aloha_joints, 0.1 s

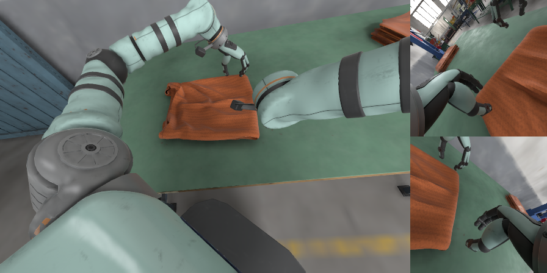R joints 133 19 -108 105 93 -73 139, 456 98 87, 0 1 -100, 100 5 0, 32, tips 13 17 104, 18 62 105, 4 62 105. L joints 61 72 -41 87 125 -76 -17, 576 297 82, -1 0 -100, -50 87 1, 36, tips 13 -15 104, 18 -63 105, 4 -64 106. Torso joints 170. Base. Head 38 50. Camera 166 50 468, 32 39 -86, 60 -79 -14
[1.073, 1.259, -0.722, 1.518, 2.187, -1.326, -0.295, 0.44, 0.013, -0.015, 0.104, 0.018, -0.063, 0.105, 0.004, -0.064, 0.106, 2.316, 0.333, -1.885, 1.825, 1.622, -1.281, 2.428, 0.40, 0.013, 0.017, 0.104, 0.018, 0.062, 0.105, 0.004, 0.062, 0.105, 0.170, 0.000, 0.000, 0.000, 0.664, 0.873]

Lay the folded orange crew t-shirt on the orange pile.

[1.087, 1.235, -0.728, 1.490, 2.165, -1.313, -0.280, 0.44, 0.012, -0.015, 0.104, 0.018, -0.063, 0.105, 0.003, -0.064, 0.106, 2.312, 0.279, -1.884, 1.772, 1.650, -1.295, 2.448, 0.40, 0.013, 0.017, 0.104, 0.018, 0.062, 0.105, 0.004, 0.062, 0.105, 0.170, 0.000, 0.000, 0.000, 0.664, 0.873]
